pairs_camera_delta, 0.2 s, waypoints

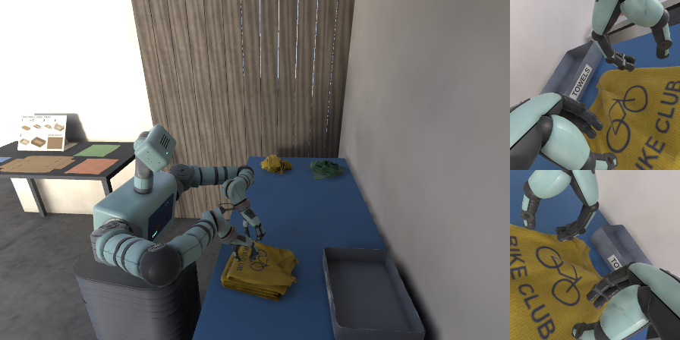R -36 311 1037, 2 91 42, 99 -8 14, 30, tips 13 18 105, 18 60 105, 4 60 105. L -8 263 1142, 2 91 42, -82 -23 53, 30, tips 12 -18 104, 18 -61 105, 3 -60 105. Base. Camera 848, -2 -91 -42

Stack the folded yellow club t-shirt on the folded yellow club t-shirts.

R: position x=-20 y=-2 z=+4 rotation rx=-0.2 ry=+0.3 rz=+0.1 grip=+1 thumb thumb_x=+0 thumb_y=+0 thumb_z=+0 index index_x=+0 index_y=+0 index_z=+0 middle middle_x=+0 middle_y=+0 middle_z=+0 | L: position x=-19 y=-3 z=+5 rotation rx=+0.2 ry=+0.1 rz=-0.1 grip=+1 thumb thumb_x=+0 thumb_y=+0 thumb_z=+0 index index_x=+0 index_y=-1 index_z=+0 middle middle_x=+0 middle_y=+0 middle_z=+0 | base forward=+0 left=+0 turn_left=+0.0
